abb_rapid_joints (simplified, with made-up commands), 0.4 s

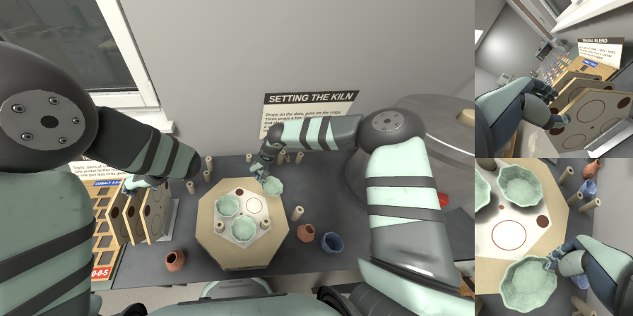R joints 117 20 46 94 45 -20 -70, 489 -136 136, -27 -38 -88, 51 72 -47, 0, tips 13 33 105, 18 44 106, 4 45 105, -11 41 102. L joints 149 -10 23 123 60 -30 88, 411 268 256, 7 21 -97, 1 -98 -21, 40, tips 13 -13 104, 18 -66 105, 4 -66 105, -11 -66 102. Torso joints 727. Base. Head -4 49. Camera 133 -6 697, 66 -5 -75, -7 -100 0
T_ROB_R: MoveAbsJ [117.2,19.9,46.1,94.1,45.2,-19.8,-69.8], v10, fine, tool0;
T_ROB_R: g_MoveTo 0.0;
T_ROB_R: Set_thumb [13.0,33.0,104.7];
T_ROB_R: Set_index [18.5,44.0,105.9];
T_ROB_R: Set_middle [3.5,45.0,104.5];
T_ROB_R: Set_ring [-10.7,41.2,102.1];
T_ROB_L: MoveAbsJ [149.1,-10.1,23.2,123.2,59.8,-29.7,87.7], v10, fine, tool0;
T_ROB_L: g_MoveTo 39.9;
T_ROB_L: Set_thumb [12.7,-13.3,104.3];
T_ROB_L: Set_index [18.0,-65.7,105.2];
T_ROB_L: Set_middle [3.6,-65.8,105.5];
T_ROB_L: Set_ring [-10.7,-65.8,102.3];
Set_torso [727.0];
Set_base [0.0,0.0,0.0];
Set_head [-4.0,48.7];

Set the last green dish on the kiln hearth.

T_ROB_R: MoveAbsJ [115.1,14.6,53.4,101.1,49.2,-12.6,-49.3], v300, fine, tool0;
T_ROB_R: Set_thumb [14.7,49.3,98.1];
T_ROB_R: Set_index [16.8,33.0,101.3];
T_ROB_R: Set_middle [3.8,42.0,102.8];
T_ROB_R: Set_ring [-10.4,39.6,101.3];
T_ROB_L: MoveAbsJ [149.0,-10.2,23.3,123.1,59.8,-29.7,87.7], v10, fine, tool0;
T_ROB_L: g_MoveTo 39.8;
T_ROB_L: Set_thumb [12.8,-13.3,104.4];
T_ROB_L: Set_index [17.9,-65.8,105.1];
T_ROB_L: Set_middle [3.7,-65.8,105.4];
T_ROB_L: Set_ring [-10.6,-66.3,102.6];
Set_base [0.1,0.1,0.0];
